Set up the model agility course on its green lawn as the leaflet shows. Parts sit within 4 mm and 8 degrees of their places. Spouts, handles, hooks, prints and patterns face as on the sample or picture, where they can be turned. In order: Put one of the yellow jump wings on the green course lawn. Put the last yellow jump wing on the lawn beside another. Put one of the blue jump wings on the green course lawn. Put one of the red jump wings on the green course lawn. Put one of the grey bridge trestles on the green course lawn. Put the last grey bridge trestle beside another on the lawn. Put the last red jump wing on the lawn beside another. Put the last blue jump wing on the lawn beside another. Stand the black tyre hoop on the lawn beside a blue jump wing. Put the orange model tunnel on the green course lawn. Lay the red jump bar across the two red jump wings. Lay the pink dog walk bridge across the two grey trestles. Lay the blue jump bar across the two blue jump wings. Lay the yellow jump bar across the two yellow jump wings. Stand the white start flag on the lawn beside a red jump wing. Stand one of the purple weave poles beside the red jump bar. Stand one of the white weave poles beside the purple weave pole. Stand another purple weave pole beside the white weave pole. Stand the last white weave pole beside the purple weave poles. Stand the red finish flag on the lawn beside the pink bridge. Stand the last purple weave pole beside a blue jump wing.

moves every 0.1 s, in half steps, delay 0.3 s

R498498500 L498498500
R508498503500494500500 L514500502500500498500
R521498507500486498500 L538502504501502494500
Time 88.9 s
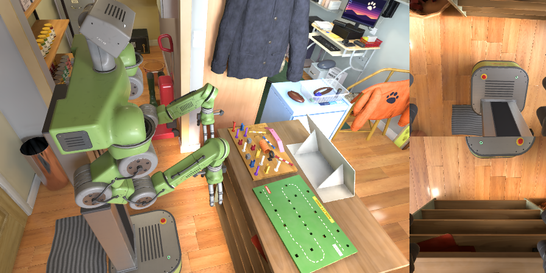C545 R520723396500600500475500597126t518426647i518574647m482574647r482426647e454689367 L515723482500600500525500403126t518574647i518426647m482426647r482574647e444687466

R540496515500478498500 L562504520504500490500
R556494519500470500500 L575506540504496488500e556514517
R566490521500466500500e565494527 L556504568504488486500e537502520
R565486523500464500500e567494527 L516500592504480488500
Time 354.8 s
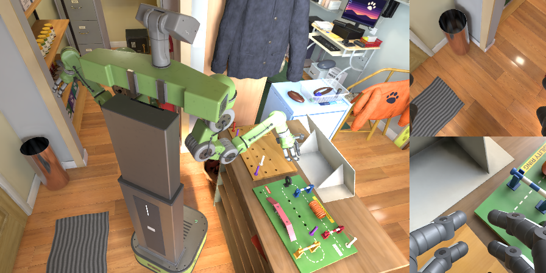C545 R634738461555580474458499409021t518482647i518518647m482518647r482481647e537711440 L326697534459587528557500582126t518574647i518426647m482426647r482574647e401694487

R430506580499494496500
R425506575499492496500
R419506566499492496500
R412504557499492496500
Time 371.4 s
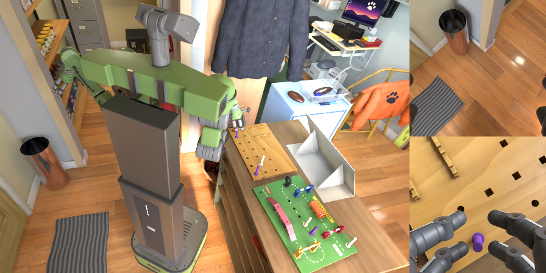C545 R572749523541591489475500403021t518481646i518518646m482519647r482482647e527709457 L326697534459587528557500582126t518574647i518426647m482426647r482574647e401694487

R501500496
Rt500502500i500498500m500497500r500503500
Rt500504500i500495500m500495500r500505500
Rm500495500r500505500
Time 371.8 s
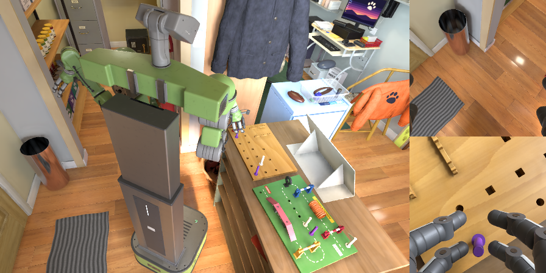C545 R572753523541591489475500403021t518481646i518518646m482519647r482482647e527711457 L326697534459587528557500582126t518574647i518426647m482426647r482574647e401694487

Rt500504500i500495500m500495500r500505500
Rt500504501i500495500m500495500r500505500
Rt500504501i500495500m500495500r500506500
Rt500505500i500495500m500500499r500501499
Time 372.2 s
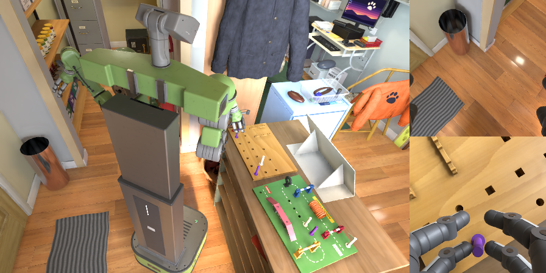C545 R572753523541591489475500403013t518485646i518514646m482514647r482486647e527711457 L326697534459587528557500582126t518574647i518426647m482426647r482574647e401694487

Rt500506500i500495500m500500499r500500499
Rt500506500i500495500
Rt500501499i500498499m500495499r500505499
Rt500503497i500493496m500490496r500511496
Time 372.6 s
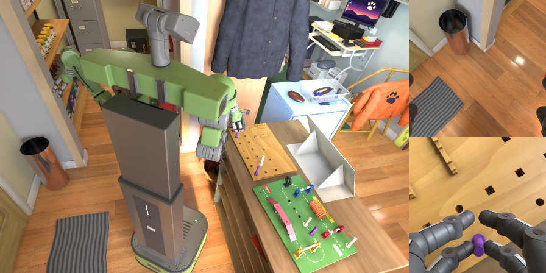C545 R572753523541591489475500403001t518491647i518508647m482513647r482488647e527711457 L326697534459587528557500582126t518574647i518426647m482426647r482574647e401694487

Rt500501498i500496498m500493498r500507498
Rt500502499
R500496498
R502480498i500497498
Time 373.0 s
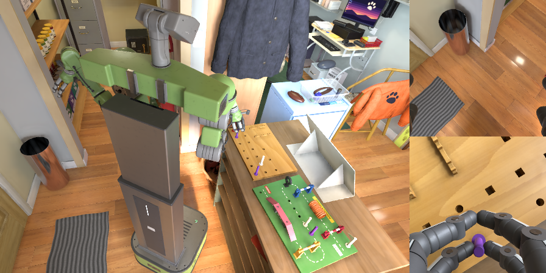C545 R572753523541591489475500403000t518493646i518506646m482512647r482489647e527711457 L326697534459587528557500582126t518574647i518426647m482426647r482574647e401694487

R507462495
R530456478
R557460459
R580470444500498500500i500497499
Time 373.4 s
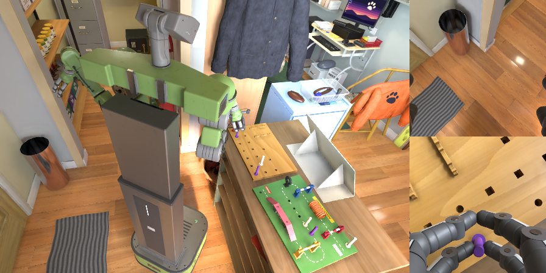C545 R573750523541591489475500403000t518493646i518506646m482512647r482489647e527710457 L326697534459587528557500582126t518574647i518426647m482426647r482574647e401694487

R589480439
R591484436
R591484436
R590484433500498498500
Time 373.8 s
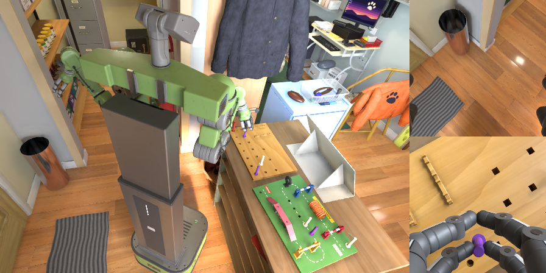C545 R585743515541591490476500403000t518493646i518506646m482512647r482489647e529708454 L326697534459587528557500582126t518574647i518426647m482426647r482574647e401694487

R584484428
R579484422
R576484417498498500500
R570484414
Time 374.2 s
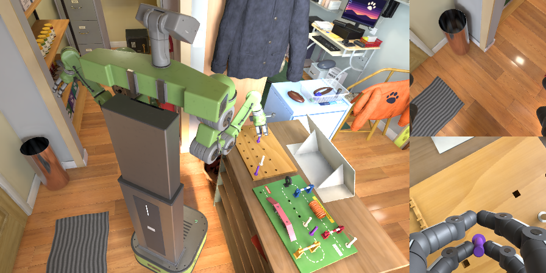C545 R604740501541591491477500403000t518493646i518506646m482512647r482489647e534708450 L326697534459587528557500582126t518574647i518426647m482426647r482574647e401694487

R567482411
R561482409500500498500
R558482406500498498500
R550484401
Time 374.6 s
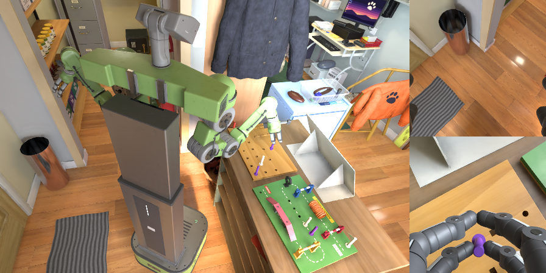C545 R620737484541591491478500402000t518493646i518506646m482512647r482489647e538708446 L326697534459587528557500582126t518574647i518426647m482426647r482574647e401694487

R545482398
R537482397
R531482394500498500500
R526484391
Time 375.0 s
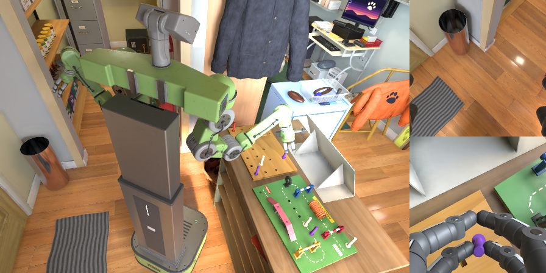C545 R631733465541591491479500402000t518493646i518506646m482512647r482489647e541707441 L326697534459587528557500582126t518574647i518426647m482426647r482574647e401694487

R520482390498498500500
R513482391
R509484390
R502486389500500500500
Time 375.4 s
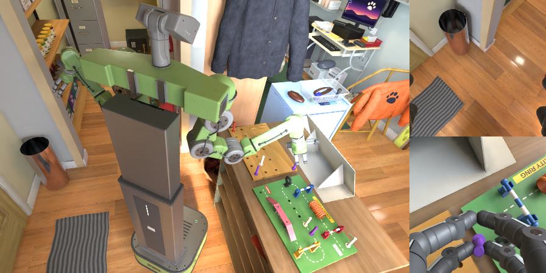C545 R638730442541591492480501402000t518493646i518506646m482512647r482489647e544706435 L326697534459587528557500582126t518574647i518426647m482426647r482574647e401694487

R495486390
R489488389498498500500
R489496391
R488516395
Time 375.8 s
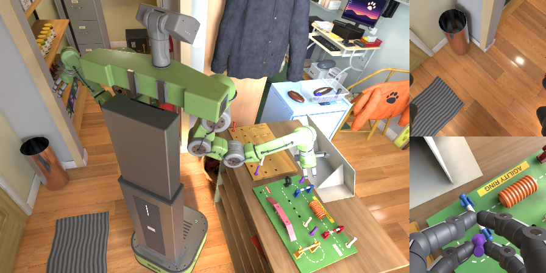C545 R639726419541591493481501402000t518493646i518506646m482512647r482489647e545704429 L327697534459587528557500582126t518574647i518426647m482426647r482574647e401694487

R489540405500500500500
R491570428
R495588453
R498582477
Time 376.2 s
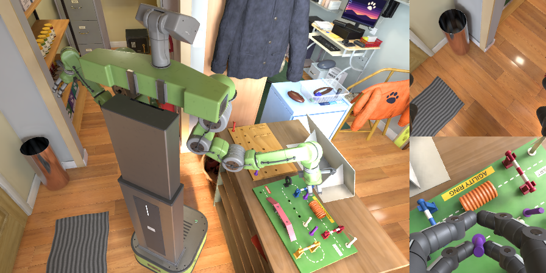C545 R637728397541591493482500402000t518493646i518506646m482512647r482489647e545704423 L326697534459587528557500582126t518574647i518426647m482426647r482574647e401694487

R499562494
R500534502
R500512502
hold
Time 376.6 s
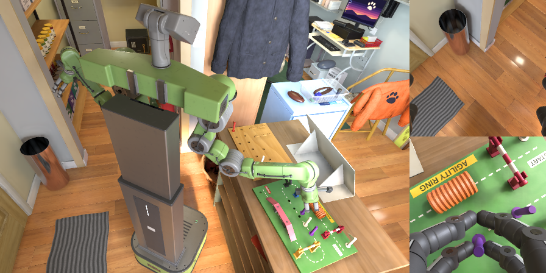C545 R636744388541591493482500402000t518493646i518506646m482512647r482489647e543709420 L327697534459587528557500582126t518574647i518426647m482426647r482574647e401694487

hold
hold
R502506500
R504512503
R504518503
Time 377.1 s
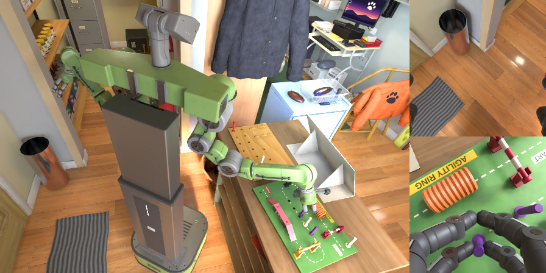C545 R636747389541591493482500402000t518493646i518506646m482512647r482489647e542711421 L326697534459587528557500582126t518574647i518426647m482426647r482574647e401694487

R502518502
R500512500
hold
hold
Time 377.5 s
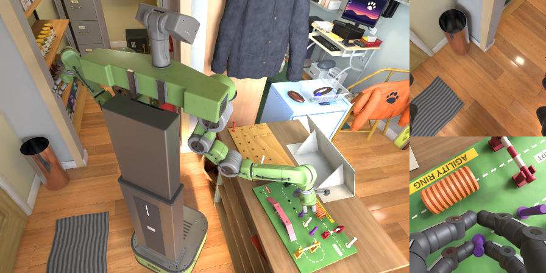C545 R637750389541591493482500402000t518493646i518506646m482512647r482489647e542711421 L326697534459587528557500582126t518574647i518426647m482426647r482574647e401694487

Rt500501499i500498499m500495498
Rt500496500i500503500m500499499r500501499
Rt500492501i500509501m500503500r500496500
Rt500491501i500511501m500505500r500494500
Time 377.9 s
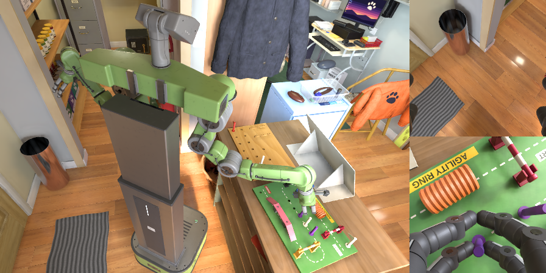C545 R637750389542591492482500402000t518493646i518506646m482512647r482489647e541712421 L326697534459587528557500582126t518574647i518426647m482426647r482574647e401694487

hold
Ri500504500
Rm500501500
hold
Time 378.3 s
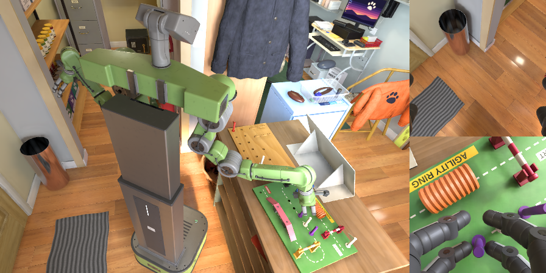C545 R637751389541591493482500402014t518484647i518515647m482516647r482484647e541712421 L326697534459587528557500582126t518574647i518426647m482426647r482574647e401694487

R498494500
R498484500
R498476500
R500474498
R498482500
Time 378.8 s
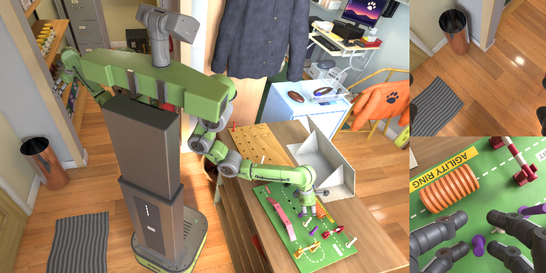C545 R637750389541591493482500402018t518483647i518517646m482517647r482483647e541712421 L326697534459587528557500582126t518574647i518426647m482426647r482574647e401694487

hold
R500498500
hold
Rt500506500i500495500m500495500r500506500
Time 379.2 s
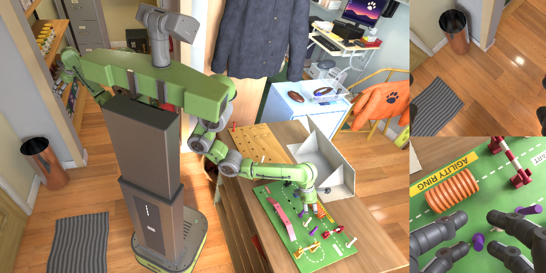C545 R636746389542591493482500402018t518483647i518517646m482517647r482483647e542711421 L326697534459587528557500582126t518574647i518426647m482426647r482574647e401694487

hold
Rt500506500i500495500m500494500r500506500
Rt500506500i500495500m500494500r500506500
Rt500506500i500495500m500494500r500506500
Rt500506500i500495500m500494500r500506500
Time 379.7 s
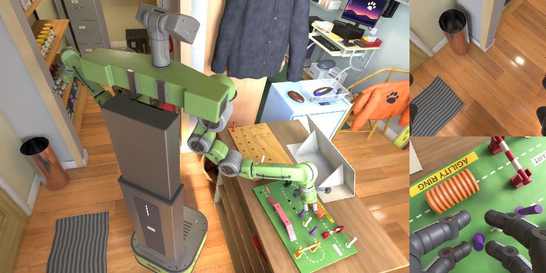C545 R636745389541591493482500402011t518487647i518514647m482514647r482486647e542710421 L326697534459587528557500582126t518574647i518426647m482426647r482574647e401694487

R500506498i500495500m500495500
R500516498t500504498i500495498m500495497r500506497
R500522498t500506497i500492497m500492496r500509496
R502528500t500504498i500494497m500493497r500507497
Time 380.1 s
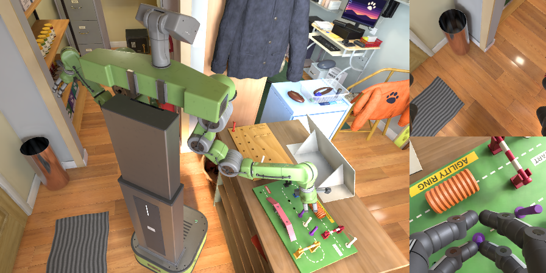C545 R636745389541591493482500402000t518494647i518509647m482508647r482493647e542710421 L326697534459587528557500582126t518574647i518426647m482426647r482574647e401694487

R502526500
hold
R500522500
Ri500495498
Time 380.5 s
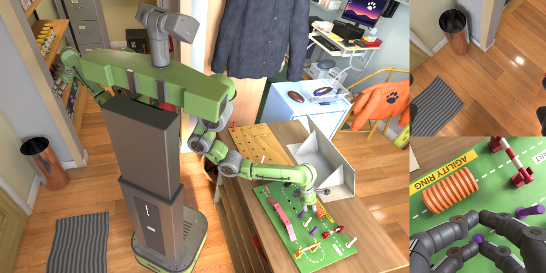C545 R637748389542590492482500402000t518495647i518508647m482508647r482493647e542711421 L326697534459587528557500582126t518574647i518426647m482426647r482574647e401694487

Rt500503498
R502512498i500496498
R502494500
R503470505t500501499i500497498m500495498r500506498
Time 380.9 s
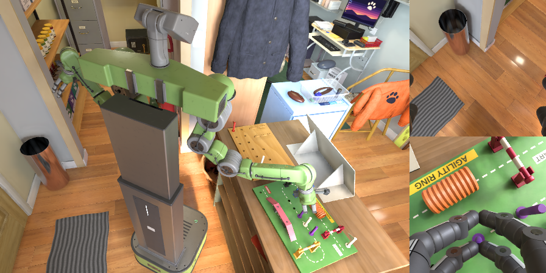C545 R637748389542590492482500402000t518495647i518508647m482508647r482493647e542711421 L326697534459587528557500582126t518574647i518426647m482426647r482574647e401694487

R506444513500502498500t500495500i500503500m500501499r500499499
R508442540498508498500t500488500i500510500m500509499r500490499
R516464576498518498500t500487500i500511501m500511500r500488500
R520486600499524496500
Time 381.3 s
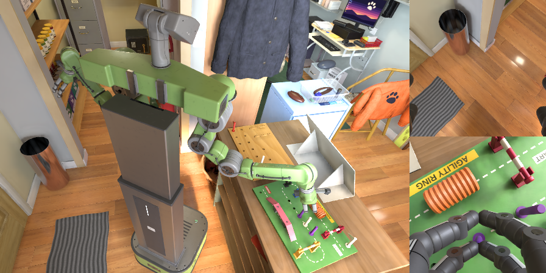C545 R637746389541591493482500402000t518495646i518508646m482507647r482494647e542711421 L327697534459587528557500582126t518574647i518426647m482426647r482574647e401694487

R521498611499526494500i500504500
R515504610499526494500t500499500
R507508610499528496500t500501500
R493506608499528494500
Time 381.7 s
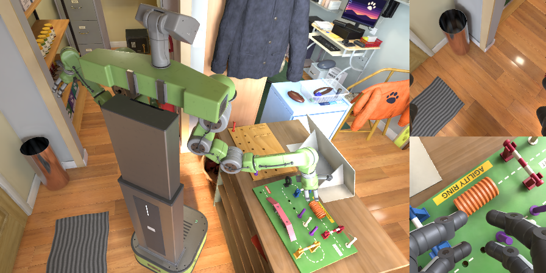C545 R640738403542590487471500404020t518482646i518517647m482516646r482484647e543709425 L326697534459587528557500582126t518574647i518426647m482426647r482574647e401694487

R479506608499530494500
R463508603497530493500
R452506600497532495500
R441506592497532495500
